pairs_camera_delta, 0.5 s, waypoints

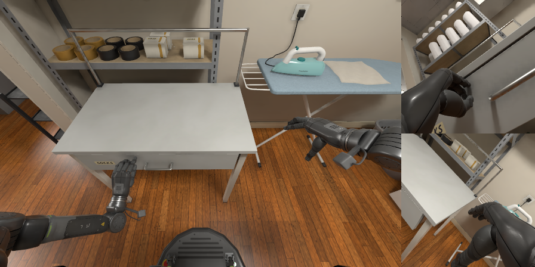R 324 27 525, -10 42 90, -36 -86 36, 96, tips 15 -12 123, 22 106 124, 4 107 126, -13 107 122, -28 104 102. L -299 150 714, 5 -46 89, -3 89 46, 9, tips 16 -47 120, 20 -87 129, 4 -55 124, -13 -72 122, -28 -74 109. Base. Head 0 49. Camera 1385, 0 -63 -77

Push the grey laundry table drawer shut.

R: position x=+0 y=+1 z=-3 rotation rx=+0.2 ry=+0.0 rz=+0.0 thumb thumb_x=+0 thumb_y=+0 thumb_z=+0 index index_x=+0 index_y=+0 index_z=+0 middle middle_x=+0 middle_y=+0 middle_z=+0 ring ring_x=+0 ring_y=+0 ring_z=+0 little little_x=+0 little_y=-1 little_z=+0 | L: position x=-1 y=-1 z=+1 rotation rx=-1.4 ry=-0.2 rz=-0.1 grip=+20 thumb thumb_x=-1 thumb_y=+22 thumb_z=+4 index index_x=+1 index_y=+18 index_z=-3 middle middle_x=+0 middle_y=-14 middle_z=+2 ring ring_x=+0 ring_y=+3 ring_z=+0 little little_x=+0 little_y=+2 little_z=+0 | base forward=+0 left=+0 turn_left=+0.1
